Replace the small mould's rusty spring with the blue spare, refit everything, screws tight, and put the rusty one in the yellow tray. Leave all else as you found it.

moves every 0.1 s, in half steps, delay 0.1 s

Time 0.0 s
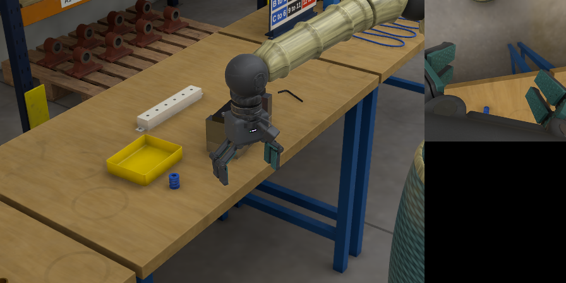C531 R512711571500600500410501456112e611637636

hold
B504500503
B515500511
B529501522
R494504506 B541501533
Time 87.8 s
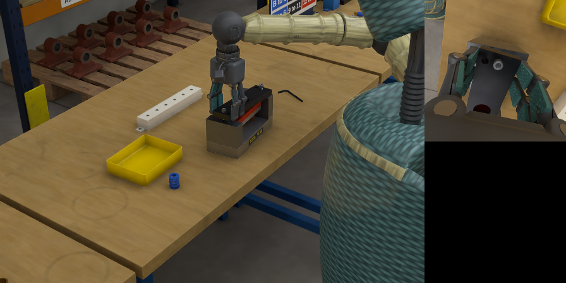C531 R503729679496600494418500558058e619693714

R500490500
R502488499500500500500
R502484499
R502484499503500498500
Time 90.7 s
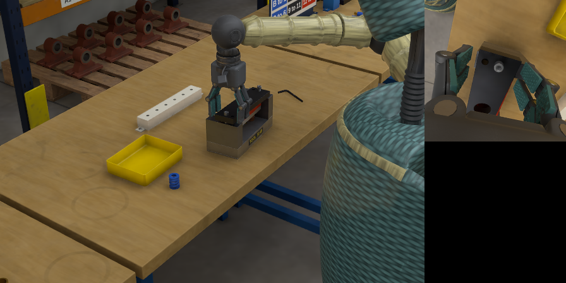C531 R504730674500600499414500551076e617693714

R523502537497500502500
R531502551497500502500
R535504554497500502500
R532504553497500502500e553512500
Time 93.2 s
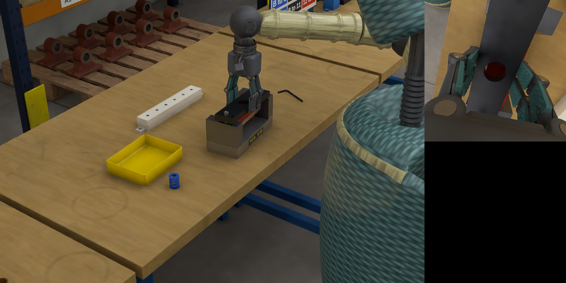C531 R515731691498600495414501551058e633695714

R477460513501498502500
R456460527503498501500
R433474544504494500500
R423482550505498497500
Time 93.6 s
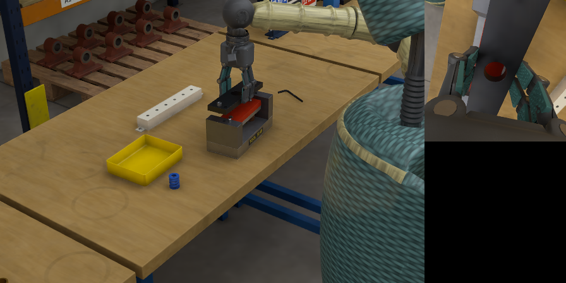C531 R506725697498600496413500549058e624691714

R421486551505500497500
R423494550506500499500
R431520545e433510494
R443544537504500500500
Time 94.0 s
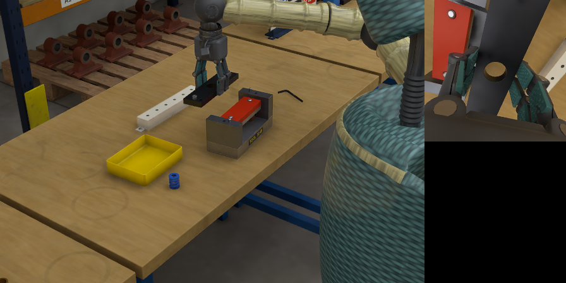C531 R489727708500600498413501549058e608690713

R466570521
R488582507
R500580500
R502572499
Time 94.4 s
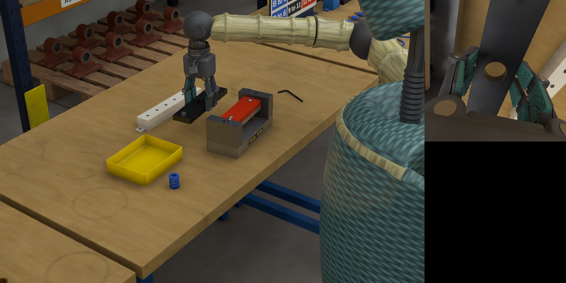C531 R484745712500600500413500549058e604697713

R502554499
R501532497e500524500
R501510497
hold
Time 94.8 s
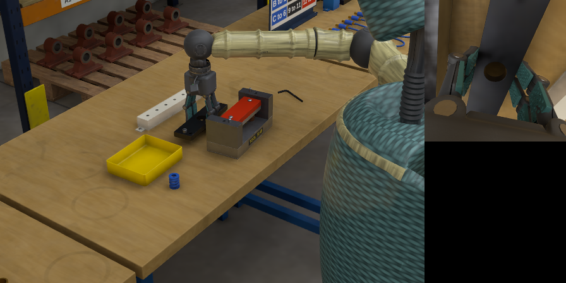C531 R484755712500600500413500549058e605703713

hold
hold
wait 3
R502490499
hold
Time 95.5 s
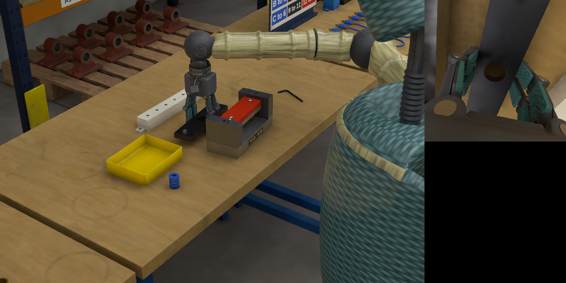C531 R484755712500600500413500549058e605702713

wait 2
R501494497
R501500497
R500502500
R500504500
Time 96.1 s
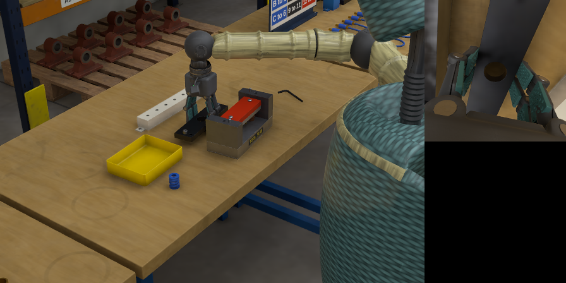C531 R485756712500600500413500549058e605703713

R499502498
R501502497
R501502497
R501504497
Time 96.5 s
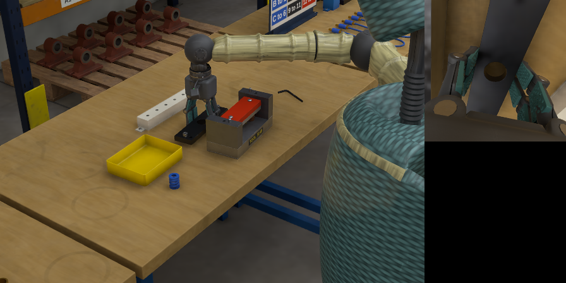C531 R484758712500600500413500549058e605704713

R502504499
R499504498
R500506500
R500494500500500500500
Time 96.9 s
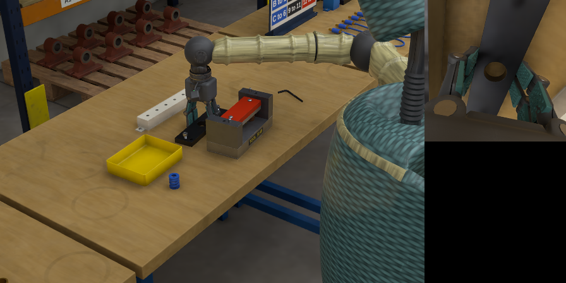C531 R485759712500600500413500549058e605704713

hold
hold
hold
hold
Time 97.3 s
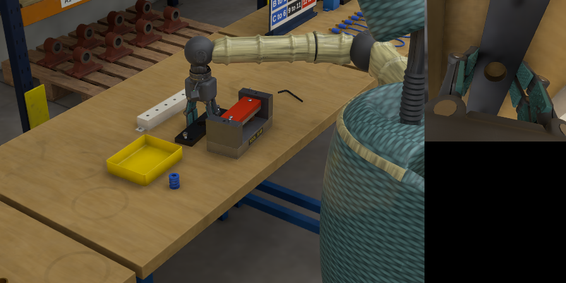C531 R485759712500600500413500549058e605704713

hold
R499494498500500500518
R501502497
hold
hold
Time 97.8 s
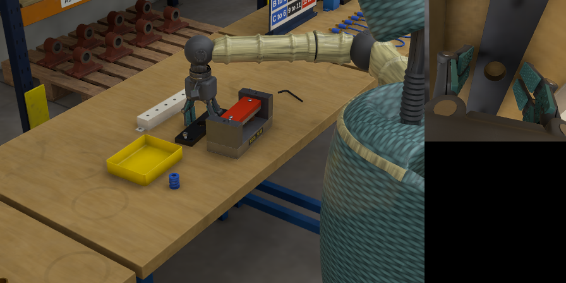C531 R485759711500600500413500549076e605704713

hold
hold
R499496498
R500484500
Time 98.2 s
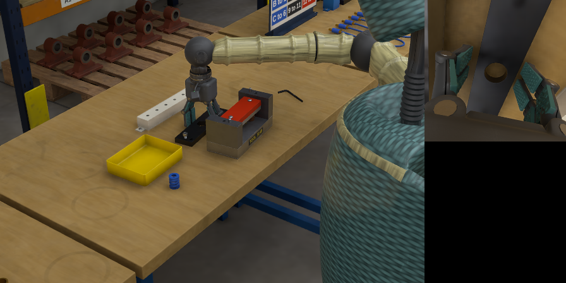C531 R485759712500600500413500549076e605704713

R500466500
R499438498
R499418498
R499406498e495462498
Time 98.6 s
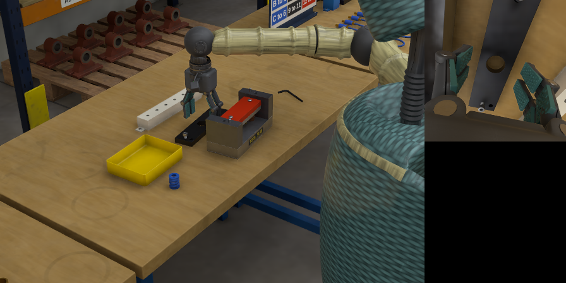C531 R485747712500600500413500549076e605697713

R504404495e499462498
R523410487e519462501
R544426473
R566454463
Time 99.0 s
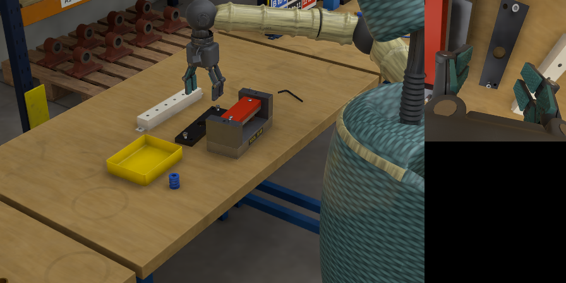C531 R490727709500600500413500549076e609689713

R579482453
R582496454e579506506
R576502455e571510504
R558504465e551506501
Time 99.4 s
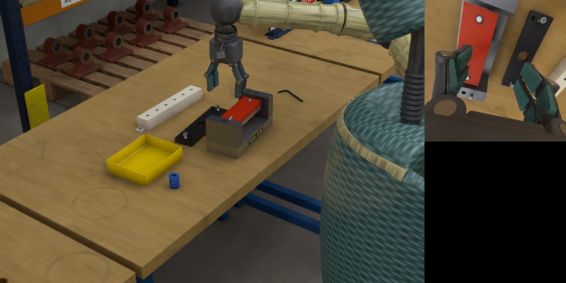C531 R507725699500600501413499549076e625689714

R537500477
R518500487
hold
hold
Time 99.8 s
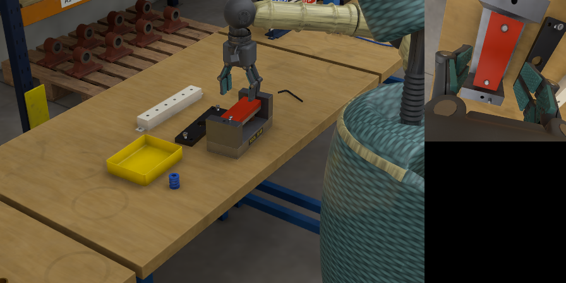C531 R512725696500600500413500549076e629689714

hold
hold
hold
R500502500
hold
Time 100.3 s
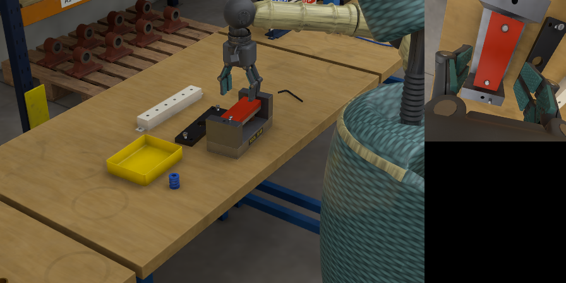C531 R512725696500600500413500549076e629689714

hold
hold
R499512498
R499526498501500502497
R501542497
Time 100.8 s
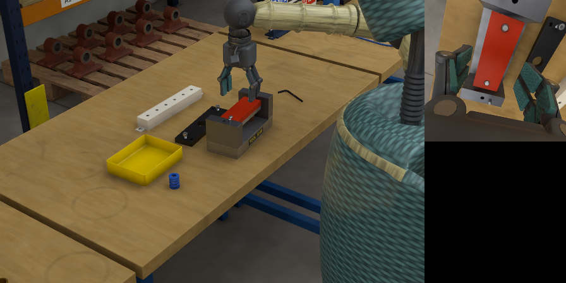C531 R512727696500600500413500549076e630691714

R502548499500502500500
R499544498
R499532498e503518501
R499516498e503514501
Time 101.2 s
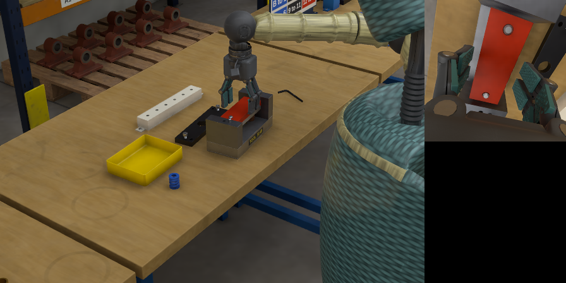C531 R512737696500600500413500550073e631695714

Re503506501
hold
R499500498500500500460
R502500499500500500460
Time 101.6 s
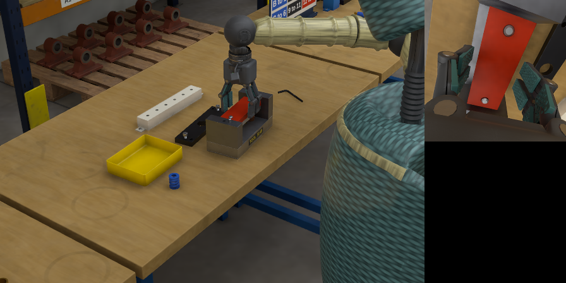C531 R512738696500600500413500550073e631695714

R500500500500500500460
R500498500500500500490
R499498498500500500490
R499498498500500500490
hold
